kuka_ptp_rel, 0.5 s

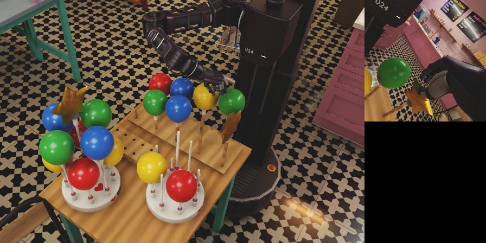R joints 87 41 -79 100 138 -72 -71, 399 -17 356, -10 30 -95, -54 78 31, 17, tips 13 25 104, 20 54 105, 5 54 105, -8 33 55, -18 33 50. Torso joints 694. Base. Camera 1254 356 1204, -58 -35 -74, -55 83 4

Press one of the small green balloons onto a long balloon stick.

PTP_REL {A1 -2.92, A2 2.30, A3 -0.53, A4 8.02, A5 2.93, A6 -0.45, A7 -3.96}
GRIP(17.1)
SET_torso({t1 -1.4})
